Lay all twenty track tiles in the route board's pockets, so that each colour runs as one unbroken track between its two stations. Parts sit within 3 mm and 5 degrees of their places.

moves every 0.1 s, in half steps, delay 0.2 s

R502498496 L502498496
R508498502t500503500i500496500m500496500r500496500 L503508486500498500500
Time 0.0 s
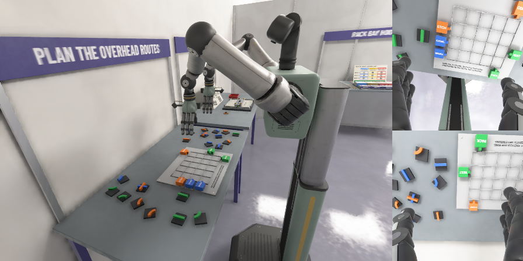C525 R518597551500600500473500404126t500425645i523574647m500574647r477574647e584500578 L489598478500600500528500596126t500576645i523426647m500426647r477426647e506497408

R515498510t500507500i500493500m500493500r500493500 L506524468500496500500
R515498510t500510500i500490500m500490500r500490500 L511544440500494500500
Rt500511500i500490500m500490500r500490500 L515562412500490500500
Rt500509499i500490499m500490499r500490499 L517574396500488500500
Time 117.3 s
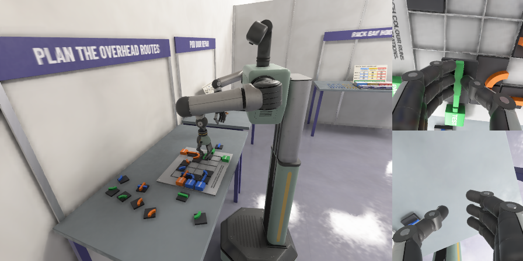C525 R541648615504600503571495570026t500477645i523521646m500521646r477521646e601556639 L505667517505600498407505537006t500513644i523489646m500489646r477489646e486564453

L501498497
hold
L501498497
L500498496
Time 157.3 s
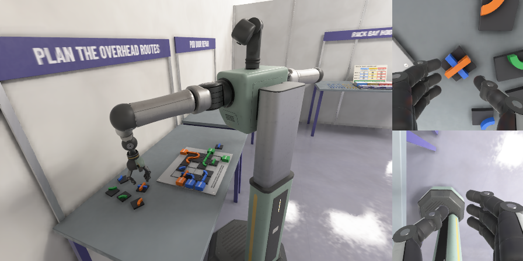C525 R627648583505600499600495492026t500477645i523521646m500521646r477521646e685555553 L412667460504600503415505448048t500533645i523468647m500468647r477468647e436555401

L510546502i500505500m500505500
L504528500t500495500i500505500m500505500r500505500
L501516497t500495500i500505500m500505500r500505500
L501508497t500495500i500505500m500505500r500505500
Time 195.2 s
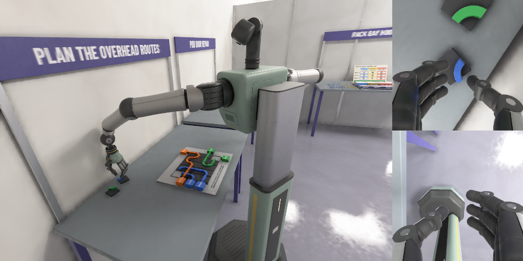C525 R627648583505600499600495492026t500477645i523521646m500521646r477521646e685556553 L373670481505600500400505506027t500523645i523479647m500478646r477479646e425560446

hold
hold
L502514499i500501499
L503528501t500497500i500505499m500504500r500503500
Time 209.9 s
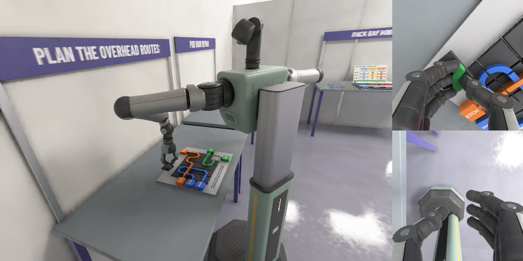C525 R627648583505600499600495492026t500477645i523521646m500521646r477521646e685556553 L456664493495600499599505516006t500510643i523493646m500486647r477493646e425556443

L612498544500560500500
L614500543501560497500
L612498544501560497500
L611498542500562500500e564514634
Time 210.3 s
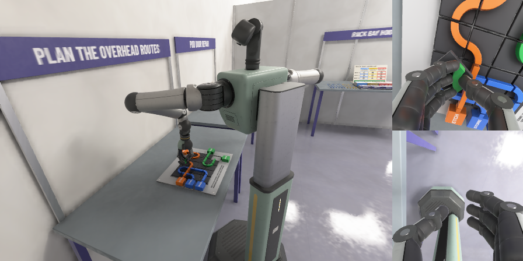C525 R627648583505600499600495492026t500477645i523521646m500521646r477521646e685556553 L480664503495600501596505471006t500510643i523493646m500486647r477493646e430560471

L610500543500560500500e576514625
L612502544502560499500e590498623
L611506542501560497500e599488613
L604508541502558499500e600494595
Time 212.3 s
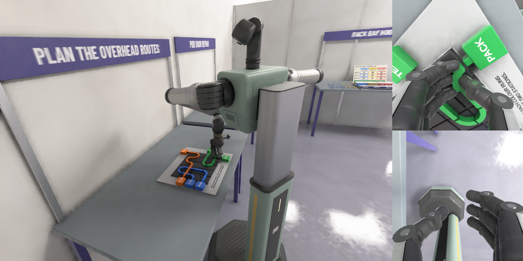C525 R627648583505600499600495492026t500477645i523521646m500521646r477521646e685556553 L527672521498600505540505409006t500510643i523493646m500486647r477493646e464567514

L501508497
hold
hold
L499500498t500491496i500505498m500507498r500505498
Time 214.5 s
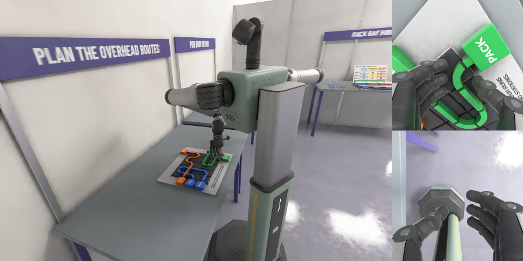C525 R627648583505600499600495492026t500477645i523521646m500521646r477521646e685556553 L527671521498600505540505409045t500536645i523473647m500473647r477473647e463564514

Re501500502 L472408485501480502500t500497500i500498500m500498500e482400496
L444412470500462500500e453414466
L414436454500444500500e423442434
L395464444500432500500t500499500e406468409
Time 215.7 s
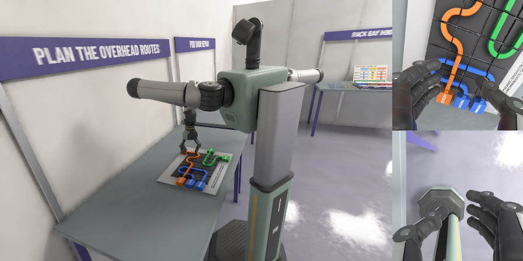C525 R627648583505600499600495492026t500477645i523521646m500521646r477521646e685556553 L477648497495600500600505501050t500535645i523467646m500467647r477467646e426544456

L393500445500428500500
L395500444498428501500
L396498446498428501500
L394498447499428503500
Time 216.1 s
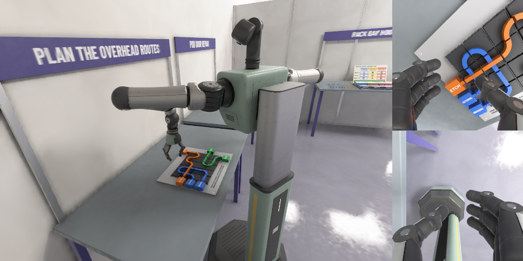C525 R627648583505600499600495492026t500477645i523521646m500521646r477521646e685556553 L454648485496600498585505552050t500535645i523467646m500467647r477467646e427547424

L394500447499430503500
L394500447500430500500
L395500448500428500500
L408500453499438503500
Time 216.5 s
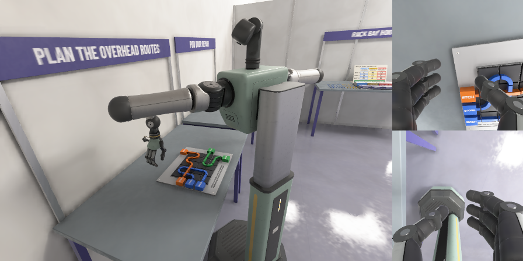C525 R627648583505600499600495492026t500477645i523521646m500521646r477521646e685556553 L428648472499600496540504592050t500535645i523467646m500467647r477467646e433551407

L438498467499458503500
L466498482499476503500
L487498493
L499498498500498500500
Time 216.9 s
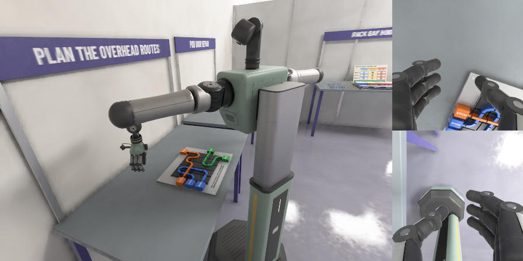C525 R627648583505600499600495492026t500477645i523521646m500521646r477521646e685556553 L413648465500600495508505600050t500535645i523467646m500467647r477467646e435553403

L502498499500500500500
hold
L502500499
hold
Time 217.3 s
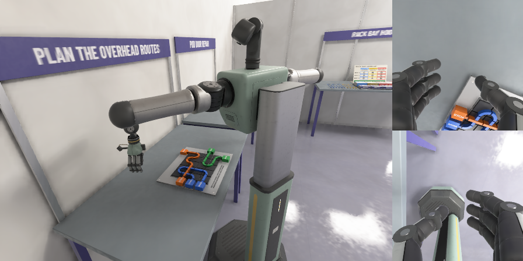C525 R627648583505600499600495492026t500477645i523521646m500521646r477521646e685556553 L412648464500600495505505600050t500535645i523467646m500467647r477467646e435553403

hold
hold
hold
hold
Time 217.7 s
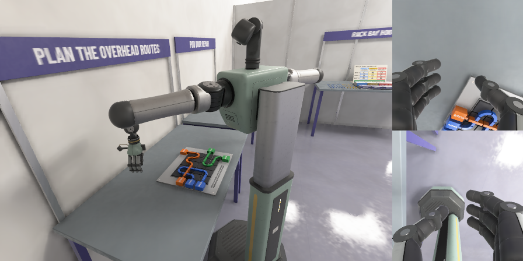C525 R627648583505600499600495492026t500477645i523521646m500521646r477521646e685556553 L412648464500600495505505600050t500535645i523467646m500467647r477467646e435553403

hold
hold
hold
hold
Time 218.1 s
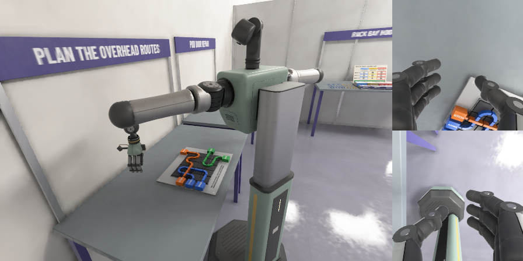C525 R627648583505600499600495492026t500477645i523521646m500521646r477521646e685556553 L412648464500600495505505600050t500535645i523467646m500467647r477467646e435553403

done
